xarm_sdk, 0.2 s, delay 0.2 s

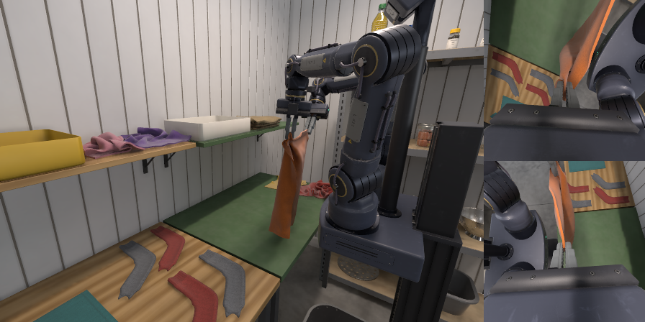R 291 -35 452, 0 58 -82, 100 0 0, 4. L 288 153 457, 9 -1 -100, -94 -34 -8, 6. Base. Camera -39 904 585, 56 -79 -27, -82 -58 1
right.set_servo_cartesian([290.5, -35.4, 451.8, 179.9, -35.4, 90.0])
right.set_gripper_position(31)
left.set_servo_cartesian([288.4, 153.2, 457.3, -175.3, -2.5, -70.4])
left.set_gripper_position(49)
base.move(0.0, 0.0, 0.0)

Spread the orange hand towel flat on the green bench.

right.set_servo_cartesian([290.9, -36.8, 452.1, 179.8, -35.1, 90.0])
right.set_gripper_position(49)
left.set_servo_cartesian([288.5, 154.7, 457.2, -175.2, -2.1, -70.2])
left.set_gripper_position(50)
